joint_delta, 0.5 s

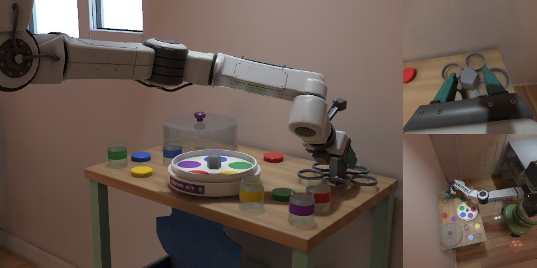R joints 3 84 99 56 -38 -59 100, 1029 -327 61, 79 -1 -61, -1 -100 1, 60. Torso joints 378. Camera -212 -854 469, 77 59 -25, 61 -79 0

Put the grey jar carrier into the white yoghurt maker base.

R504497500492500503505469
